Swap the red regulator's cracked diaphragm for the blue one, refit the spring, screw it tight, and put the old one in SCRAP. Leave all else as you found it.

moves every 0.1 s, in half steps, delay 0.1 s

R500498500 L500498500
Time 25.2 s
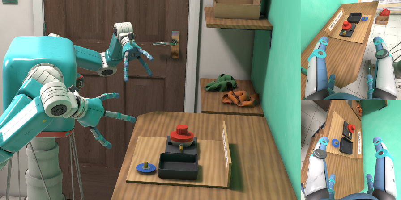C518 R479621575561548563579474444126t500427623i572500623m500572623r428500623e395644560 L493625733535560428435460435126t500573623i573500623m500427623r427500623e453643818

B501500496
B504500486
B508500470
R497498499 L499498498 B512499456
R497498499 B516498445
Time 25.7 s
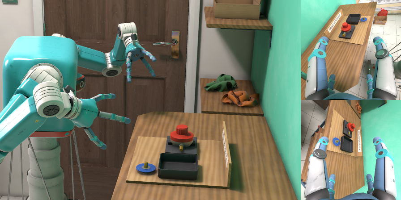C518 R474621572564548560576474440126t500427623i572500623m500572623r428500623e392643560 L497625729531560426432460439126t500573623i573500623m500427623r427500623e459643817

R497498499 B519497436
B520496432
L499498498 B521495432
B522493436
B521492443
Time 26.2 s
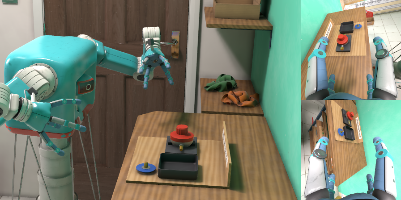C518 R448621559578548540557474422126t500427623i572500623m500572623r428500623e367644569 L513625703510560421418460459126t500573623i573500623m500427623r427500623e498643800

B519491453
R500498500 B516489463
B512488474
R502498499 B508487486
L498496505 B505486493
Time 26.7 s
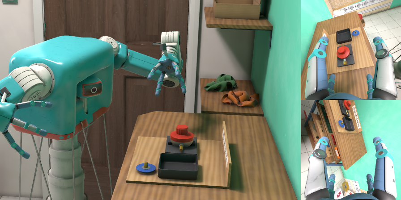C518 R431621554584548525541474412126t500427623i572500623m500572623r428500623e350644582 L522625684494560421412460476126t500573623i573500623m500427623r427500623e527643779

hold
hold
R500498500 L500498500
hold
hold
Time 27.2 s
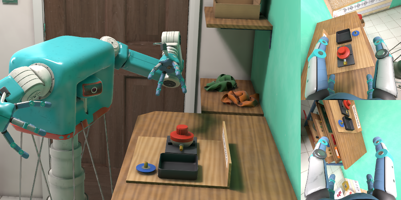C518 R430621554584548524540474412126t500427623i572500623m500572623r428500623e350643582 L521625684494560420412460476126t500573623i573500623m500427623r427500623e529643778

hold
R522510509503502501500t500508500i492500500m500492500r508500500 L512504509510500492500t500492500i491500500m500509500r509500500 B500500500
R549524518507504502500t500512500i488500500m500488500r512500500 L524514519520500484500t500488500i488500500m500512500r512500500
R570532528510506503500t500511500i489500500m500489500r511500500 L534520528528500477500t500489500i489500500m500511500r511500500
R586538532510506505500t500509499i490500499m500490499r510500499 L546526532533500475500t500491499i490500499m500510499r510500499
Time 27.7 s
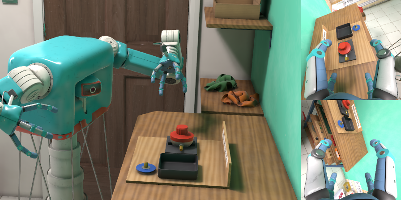C518 R436625557584548524539477411113t500437624i563500624m500563624r437500624e350645582 L524627687499568427409469473113t500563623i563500624m500437624r437500624e529640779

R592538537510506505500t500506500i490500500m500490500r510500500 L551528535537500474500t500494500i489500500m500511500r511500500
R588538542510508505500t500505500i489500500m500489500r511500500 L545526537537502472500t500495500i489500500m500511500r511500500
R587536545511508507500t500505500i490500500m500490500r510500500 L545526535537502472500t500495500i488500500m500512500r512500500
R587532547512508509500t500506500i496500500m500496500r504500500 L546530534537502474500t500493500i488500500m500512500r512500500
R588530549510508511500t500508500i497500500m500497500r503500500 L546528534538502476500t500492500i488500500m500512500r512500500
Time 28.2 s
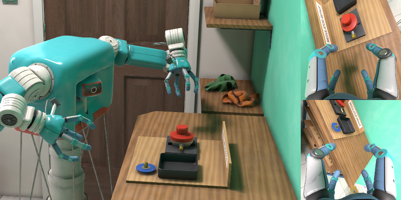C518 R462636568583551524534489407088t500447623i548500623m500548623r452500623e356644576 L538636697519587454405504469087t500553623i547500623m500453623r453500623e532629782

R585528552510508511500t500501500i494500499m500494499r506500499 L542526534538502476500t500492500i488500500m500512500r512500500e506456506
R584526557509510514500t500510499i477500496m500477496r523500496 L536522527530500478500t500492500i488500500m500512500r512500500e505460507
R583522557509510514500t500502500i499500500m500499500r501500500 L526514518520500486500t500491500i489500500m500511500r511500500
R574516556507508514500i506500501m500506501r494500501e574420445 L512506510511502494500t500488500i494500500m500506500r506500500
R561512550507508512500t500498500e576414457 Lt500488500i495500500m500505500r505500500
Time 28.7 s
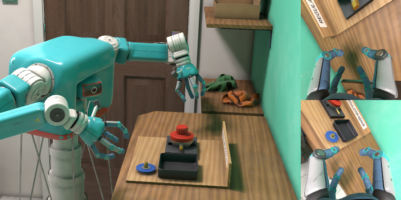C518 R485644583578558523527502404069t500455623i538500622m500538622r462500622e371630561 L549642704534591478408528474057t500540623i530500623m500470623r470500623e533621783

R553508547505508513500e579420467 Lt500493500i498500500m500502500r502500500e500500500
R545506541505506513500e580450473 Lt500492497i485500495m500515495r515500495
R541504536504506511500e578506480 Lt500496500i499500500m500501500r501500500e500502500
R539504537502506512500e584552486 Lt500492498i490500497m500510497r510500497
R542502544503506514500e604574494 Lt500500501i506500502m500494502r494500502
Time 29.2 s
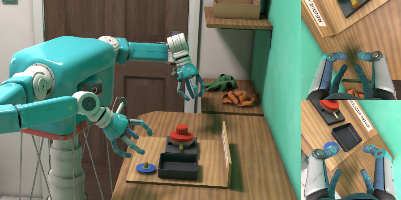C518 R498647594572567521520509402079t500454623i546500623m500546623r454500623e393616553 L549643704534591478408529474036t500528622i522500622m500478622r478500622e533620783

R554502559503510520500e636584506 Lt500501501
R563500575503512526500e667562520
R567496584502512529500
R564494587501512532500
R557488586499512532500
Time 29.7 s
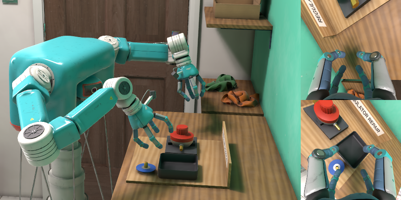C518 R514648612557581516507515401079t500454623i546500623m500546623r454500623e431632556 L549643704534591478408529474041t500528623i527500623m500473623r473500623e533620783

R552486585497512533500
R547486583495514534500
R544486580495514534500
R538484576495512532500e588452583
R536482574495512532500e574432581
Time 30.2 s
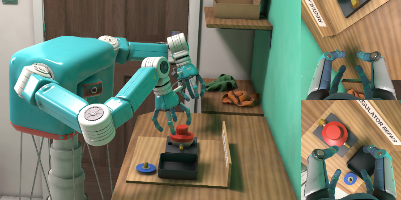C518 R527646635529595508490512401079t500454623i546500623m500546623r454500623e468626577 L549643704534591478408529474041t500528623i527500623m500473623r473500623e533620783

R533480573495512532500e565422585
R529480568494510530500e553426587
R522482556494508524500e540438579
R517486541494508517500e526456565
R508492521497504510500e510478533
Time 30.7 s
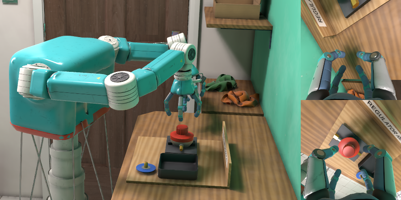C518 R535642652503600500479501402079t500454623i546500623m500546623r454500623e484607600 L549643704534591478408528474041t500528623i527500623m500473623r473500623e533620783

hold
hold
hold
hold
hold
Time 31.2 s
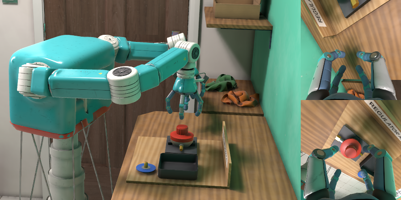C518 R535642654500600500478500402079t500454623i546500623m500546623r454500623e485604604 L549643704534591478408528474041t500528623i527500623m500473623r473500623e533620783

R498494501 L498494501
L498494501
hold
L496496501
hold
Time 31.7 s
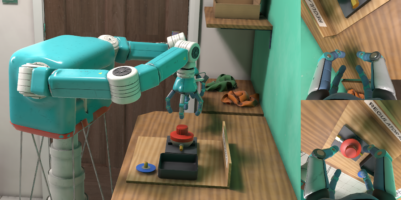C518 R535641654500600500478500402079t500454623i546500623m500546623r454500623e485604604 L549642704534591478408528474041t500528623i527500623m500473623r473500623e533620783

Rt500501500i499500500m500499500r501500500
R496506501t500505500i495500500m500495500r505500500
R496518499
R497530499t500505500i495500500m500495500r505500500
R497534499t500505500i495500500m500495500r505500500
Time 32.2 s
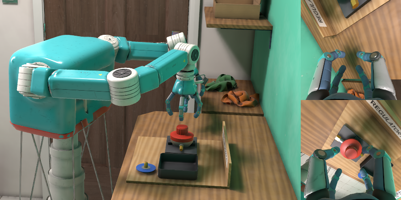C518 R535644654500600500478500402071t500458623i542500623m500542623r458500623e485605604 L548642704534591478408528474041t500528623i527500623m500473623r473500623e533620783

R496534499t500505500i495500500m500495500r505500500
R496534499t500505500i495500500m500495500r505500500
R498530501t500505500i494500500m500494500r506500500
R498526501t500505500i494500500m500494500r506500500
R498520501t500505500i494500500m500494500r506500500
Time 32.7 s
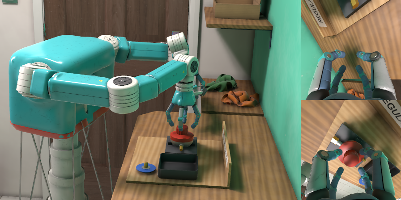C518 R535654653500600500478500402057t500465623i535500624m500535624r465500624e485611602 L548642704534591478408528474041t500528623i527500623m500473623r473500623e533620783

R498512501t500505500i494500500m500494500r506500500
R498504501t500505500i494500500m500494500r506500500
Rt500505500i494500500m500494500r506500500
Rt500505500i494500500m500494500r506500500
R498498501500496500500t500505500i494500499m500499499r506500499
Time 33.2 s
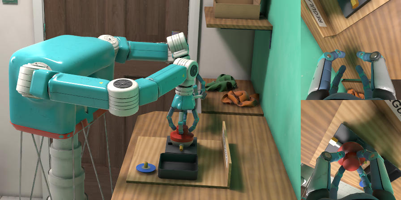C518 R535657653500600500478500402041t500473623i527500624m500528624r473500624e485613602 L548642705534591478408528474041t500528623i527500623m500473623r473500623e533620783

R498500501500494500500t500505500i499500499r501500499
R498504501500492500500t500506498i489500496m500488496r510500496
R498504501500484500500t500516492i473500487m500472487r526500487
R497502499500472500500t500525484i462500475m500460475r538500475
R498502501500446500500t500527482i460500471m500458471r540500472
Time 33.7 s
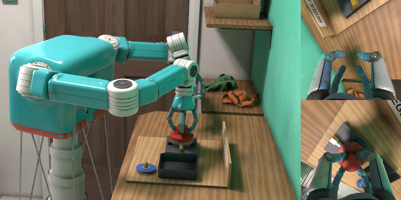C518 R535657653500600500488500401036t500477623i525500623m500526623r476500623e485613602 L548642705534591478408528474041t500528623i527500623m500473623r473500623e533620783

R497502499500416500500t500526484i460500472
R499500498501398502500m500459473r539500473
R499500498501394502500e502492499
R499500498500392500500m500459472
R500500500500392500500
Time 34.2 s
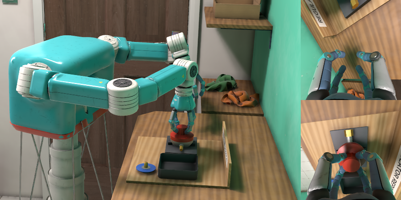C518 R534658653500600500564500423034t500478622i524500622m500526623r476500622e485612602 L548642705534591478408528474041t500528623i527500623m500473623r473500623e533620783

R500500500501394502500
R501500502501394502500 L500498500
R501502502501392502500
R501502502500394500500
R501502502500392500500e503494503
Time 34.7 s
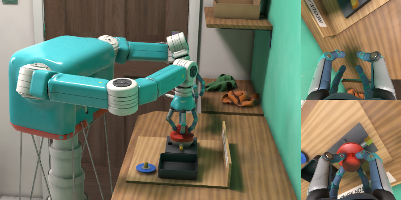C518 R534657653500600500599500511034t500477622i524500622m500525622r476500622e485612601 L548642704534591478408529474041t500528623i527500623m500473623r473500623e533620783

R501502504499392503500
R501502504499394503500
R501502504501394502500
R501502504500394500500
R499502504500394500500
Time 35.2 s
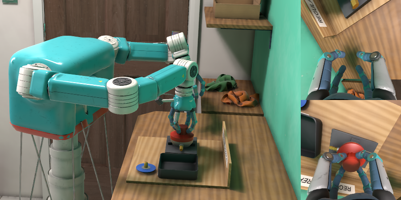C518 R534657653500600500546500589034t500477622i524500622m500525622r476500622e485611601 L548642704534591478408529474041t500528623i527500623m500473623r473500623e533620783

R499502504501394502500t500527484i461501473m500460473r539501473e501496502
R499502504499392503500
R499502504498392501500
R498502505500392500500
R498502505500394500500
